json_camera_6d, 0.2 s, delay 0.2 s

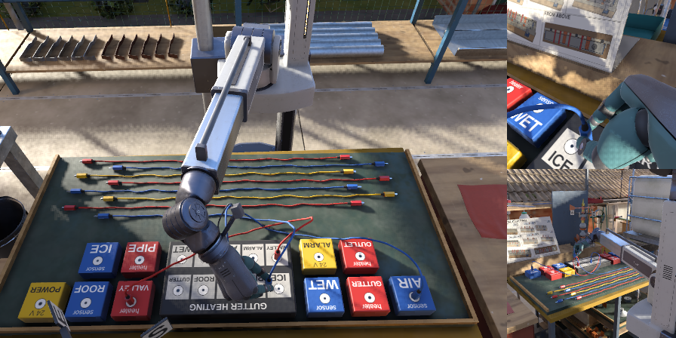R 28 242 765, 58 34 74, 27 77 -57, 0, tips 16 38 121, 17 61 122, 7 32 70, -8 29 63, -17 31 56. Base. Camera 849, 0 -64 -77
{"arm": {"position": [0.028, 0.242, 0.765], "rotation": [0.767, -0.534, -0.356, 0.274, 0.774, -0.571], "gripper": 0.000, "thumb": [0.016, 0.038, 0.121], "index": [0.017, 0.061, 0.122], "middle": [0.007, 0.032, 0.070], "ring": [-0.008, 0.029, 0.063], "little": [-0.017, 0.031, 0.056]}, "base": [0.000, 0.000, 0.000]}

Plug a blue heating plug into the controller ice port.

{"arm": {"position": [0.052, 0.247, 0.780], "rotation": [0.749, -0.548, -0.372, 0.276, 0.769, -0.577], "gripper": 0.000, "thumb": [0.018, 0.055, 0.114], "index": [0.019, 0.043, 0.117], "middle": [0.007, 0.032, 0.070], "ring": [-0.008, 0.029, 0.062], "little": [-0.017, 0.031, 0.057]}, "base": [0.000, 0.000, 0.000]}
